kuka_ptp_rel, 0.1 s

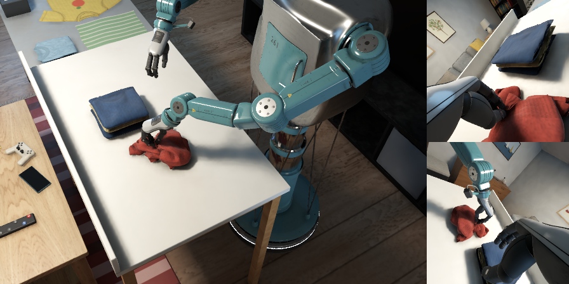R joints 12 59 -13 121 63 -61 -1, 423 -284 192, 7 5 -100, 82 57 9, 50, tips 15 15 124, 21 79 125, 4 79 125. L joints 62 -6 -86 51 37 -46 41, 535 -99 52, 0 0 -100, -87 50 0, 0, tips 15 -44 122, 22 -55 125, 5 -55 124. Torso joints 428. Base. Camera 869 804 1171, -34 -55 -76, -86 51 3

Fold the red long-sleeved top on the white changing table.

R: GRIP(50.1)
L: PTP_REL {A1 0.18, A2 0.58, A3 0.09, A4 1.32, A5 -0.16, A6 -0.72, A7 0.41}
L: SET_middle({middle_x 0.7, middle_y 1.1, middle_z -0.6})
